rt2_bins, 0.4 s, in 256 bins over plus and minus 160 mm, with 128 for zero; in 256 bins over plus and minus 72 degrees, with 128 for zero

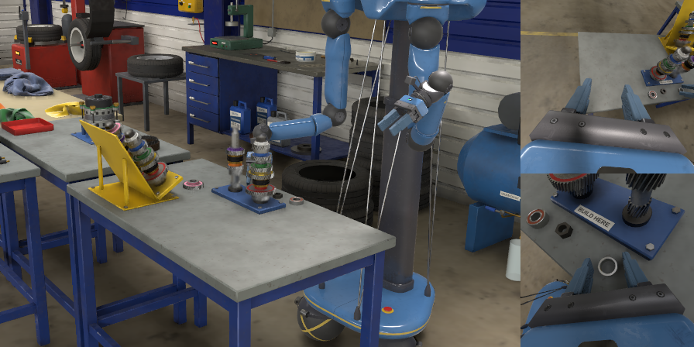R 486 -199 21, 54 51 -67, 69 -72 0, 54. L 427 366 332, 77 -24 -59, -29 -96 0, 55. Base. Camera 2038 1685 815, -61 -73 -30, -77 64 1

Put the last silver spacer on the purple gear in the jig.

0 128 128 128 128 128 128 255 128 128 128 128 128 128 105 128 128 128
